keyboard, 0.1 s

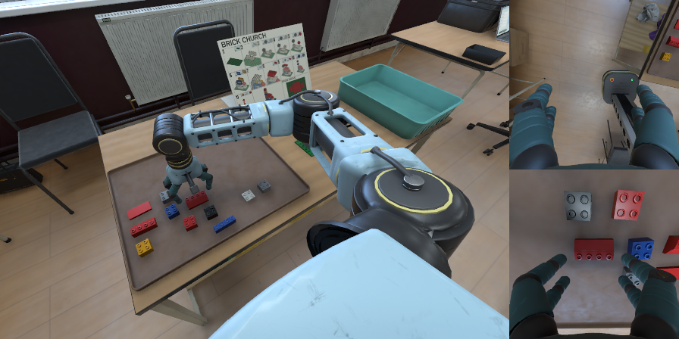R -185 505 350, -5 100 8, -85 0 -52, 75, tips 19 -45 131, 19 45 131, -19 45 131, -19 -45 131. L -482 242 -66, 0 100 0, 72 0 70, 112, tips 19 66 131, 19 -66 131, -19 -66 131, -19 66 131. Head -44 50. Camera 556, 0 77 64, 100 0 0

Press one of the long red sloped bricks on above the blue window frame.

R> f5
